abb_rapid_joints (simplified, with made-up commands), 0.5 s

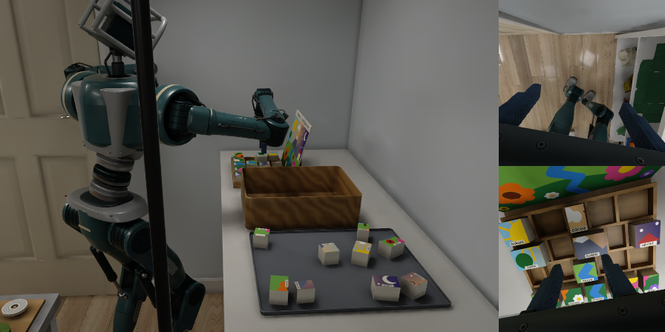R joints 72 38 -66 86 -106 101 93, 525 -216 115, 1 -1 -100, -76 -66 0, 54. L joints 101 65 -91 121 -81 95 -99, 379 263 191, 0 -1 -100, 42 -91 0, 110. Torso joints 403. Base. Camera -786 -1079 630, 76 54 -35, 58 -81 1
T_ROB_R: MoveAbsJ [72.5,37.9,-66.3,86.1,-105.5,101.2,92.7], v10, fine, tool0;
T_ROB_R: g_MoveTo 53.7;
T_ROB_L: MoveAbsJ [101.3,64.7,-91.0,120.6,-80.8,95.3,-98.8], v10, fine, tool0;
T_ROB_L: g_MoveTo 110.0;
Set_torso [403.2];
Set_base [0.0,0.0,0.0];

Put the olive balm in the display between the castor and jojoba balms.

T_ROB_R: MoveAbsJ [68.6,60.3,-60.4,108.1,-96.9,103.5,92.0], v300, fine, tool0;
Set_base [-0.1,-0.1,0.0];
